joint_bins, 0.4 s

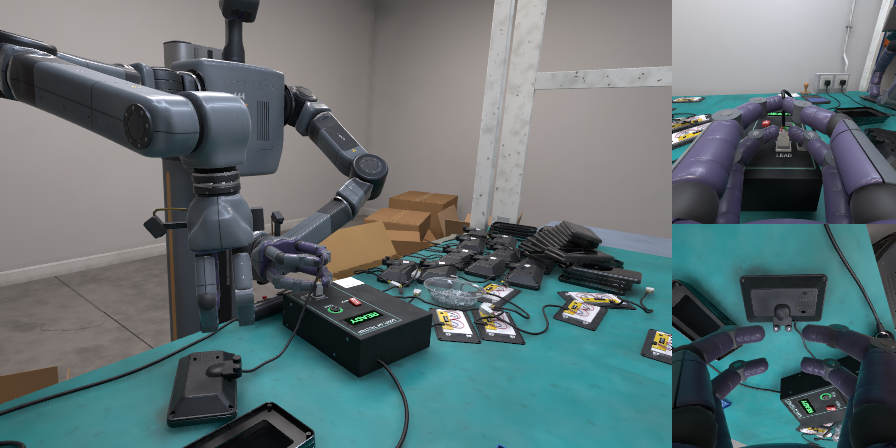R joints 100 70 -112 80 -81 75 43, 635 -438 109, 4 6 -100, -82 57 0, 40, tips 23 -30 156, 22 30 156, -22 30 156, -22 -30 156. L joints 58 5 -115 88 -37 -89 -155, 592 -216 115, 98 -18 4, -18 -98 -1, 0, tips 21 5 175, 22 -9 176, -22 -14 175, -22 14 175. Torso joints 579. Camera 1104 -767 374, -63 74 -22, 75 66 4

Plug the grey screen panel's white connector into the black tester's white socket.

128 128 128 127 128 128 128 68 128 128 128 128 128 128 128 128 128 128 128 128 126 127 127 123 127 129 131 0 128 128 128 128 128 128 128 128 128 128 128 128 128
